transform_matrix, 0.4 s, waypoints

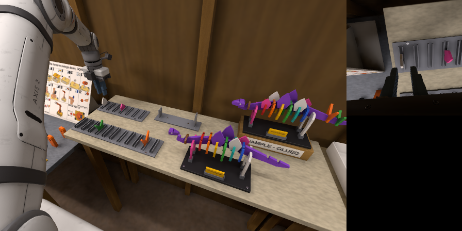R 626 394 82, -1 -1 -100, -2 -100 1, 22. Base. Camera 109 -178 471, 74 29 -61, 37 -93 1
matrix: 1.000 -0.015 -0.009 0.626 -0.015 -1.000 -0.006 0.394 -0.009 0.006 -1.000 0.082; gripper: 0.022
base: 0.000 0.000 0.000

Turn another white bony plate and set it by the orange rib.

matrix: 1.000 -0.014 -0.004 0.629 -0.014 -1.000 0.002 0.399 -0.004 -0.001 -1.000 0.073
